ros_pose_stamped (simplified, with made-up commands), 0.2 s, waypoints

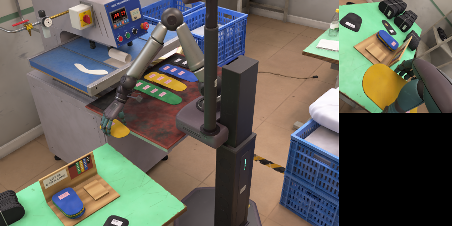R 344 367 204, 4 3 -100, -2 100 3, 90, tips 15 -11 124, 21 94 125, 4 95 126, -12 92 121, -28 90 109. Base. Camera -865 1188 1296, 58 -57 -58, -72 -69 -5
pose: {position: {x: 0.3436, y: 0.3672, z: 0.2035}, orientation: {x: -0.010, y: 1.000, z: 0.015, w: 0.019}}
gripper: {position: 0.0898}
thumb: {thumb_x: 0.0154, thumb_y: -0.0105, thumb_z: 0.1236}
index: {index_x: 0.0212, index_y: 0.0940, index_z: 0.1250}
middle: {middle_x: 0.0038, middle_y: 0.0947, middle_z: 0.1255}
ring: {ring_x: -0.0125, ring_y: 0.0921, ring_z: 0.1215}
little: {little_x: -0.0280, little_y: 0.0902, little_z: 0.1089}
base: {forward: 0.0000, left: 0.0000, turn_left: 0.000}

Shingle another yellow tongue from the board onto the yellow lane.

pose: {position: {x: 0.3566, y: 0.2944, z: 0.2028}, orientation: {x: -0.019, y: 1.000, z: 0.011, w: 0.020}}
gripper: {position: 0.0753}
thumb: {thumb_x: 0.0153, thumb_y: -0.0066, thumb_z: 0.1249}
index: {index_x: 0.0212, index_y: 0.0914, index_z: 0.1253}
middle: {middle_x: 0.0038, middle_y: 0.0939, middle_z: 0.1254}
ring: {ring_x: -0.0125, ring_y: 0.0919, ring_z: 0.1215}
little: {little_x: -0.0280, little_y: 0.0903, little_z: 0.1091}
base: {forward: 0.0000, left: -0.0001, turn_left: 0.000}
